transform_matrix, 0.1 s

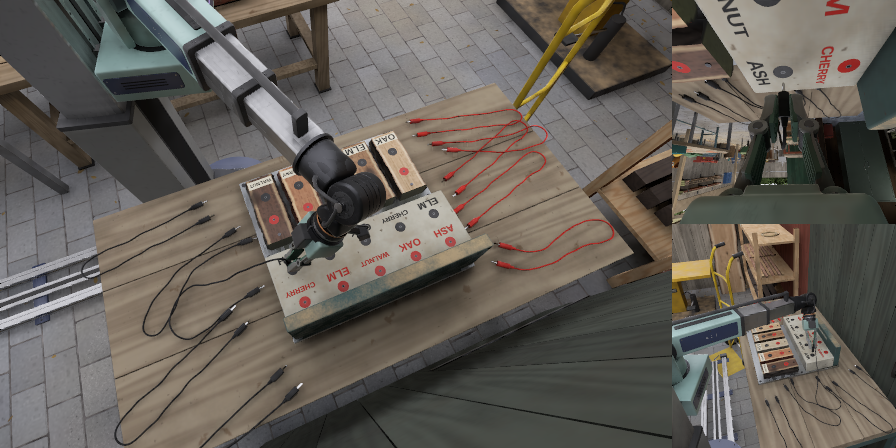R 313 -585 949, -53 -10 -84, 18 -98 0, 12. Base. Camera 373 -808 1606, 5 41 -91, 99 -13 -1
matrix: 0.828 0.178 -0.532 0.313 0.149 -0.984 -0.096 -0.585 -0.541 0.000 -0.841 0.949; gripper: 0.012
base: 0.000 0.000 0.000

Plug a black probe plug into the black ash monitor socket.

matrix: 0.810 0.177 -0.559 0.314 0.147 -0.984 -0.099 -0.584 -0.568 -0.002 -0.823 0.945; gripper: 0.000
